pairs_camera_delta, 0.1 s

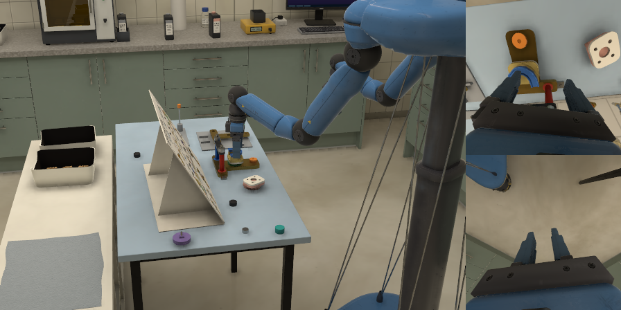R 457 -201 2695, 0 91 42, -87 -21 45, 33. L 18 -20 2332, 0 91 43, -9 42 -90, 86. Base. Camera 1065, 0 -91 -42

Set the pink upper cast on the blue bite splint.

R: position x=+0 y=+0 z=+0 | L: position x=+19 y=+22 z=-36 rotation rx=-0.5 ry=+13.6 rz=+6.3 | base forward=+0 left=+0 turn_left=+0.0
